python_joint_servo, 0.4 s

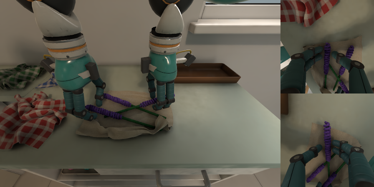R joints 80 36 -82 98 77 -77 -119, 414 -47 826, 1 0 -100, -95 -31 -1, 25, tips 0 -22 145, 12 21 147, -12 21 147. L joints 93 49 -104 111 -95 60 65, 380 125 829, -1 0 -100, 96 -29 -1, 23, tips 0 20 145, 12 -20 146, -12 -20 146. Torso joints 486. Base. Head 0 42. Camera 192 0 1050, 74 0 -67, 0 -100 0
right.servo_j([1.396, 0.630, -1.433, 1.713, 1.342, -1.351, -2.072])
right.gripper.move(0.025)
right.move_thumb(0.000, -0.022, 0.145)
right.move_index(0.012, 0.021, 0.147)
right.move_middle(-0.012, 0.021, 0.147)
left.servo_j([1.630, 0.856, -1.811, 1.942, -1.663, 1.049, 1.133])
left.gripper.move(0.023)
left.move_thumb(0.000, 0.020, 0.145)
left.move_index(0.012, -0.020, 0.146)
left.move_middle(-0.012, -0.020, 0.146)
torso.move(0.486)
base.move(0.000, 0.000, 0.000)
head.move(-0.002, 0.733)

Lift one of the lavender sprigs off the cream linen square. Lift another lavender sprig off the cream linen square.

right.gripper.move(0.017)
right.move_thumb(0.000, -0.018, 0.144)
right.move_index(0.012, 0.017, 0.146)
right.move_middle(-0.012, 0.017, 0.146)
left.gripper.move(0.018)
left.move_thumb(0.000, 0.017, 0.145)
left.move_index(0.012, -0.018, 0.146)
left.move_middle(-0.012, -0.017, 0.146)
